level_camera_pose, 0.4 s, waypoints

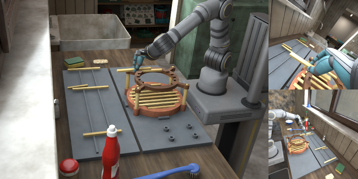R 40 575 1146, -31 95 6, -24 -14 96, 2, tips 12 29 105, 13 50 105, 5 37 56. Base. Camera 779, 3 51 86, 100 -6 0
R510644537469595506476486596002t500500500i500500500m500500500 B500500500

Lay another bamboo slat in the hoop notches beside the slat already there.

R528644552467594514477478595000t502507498i501494498
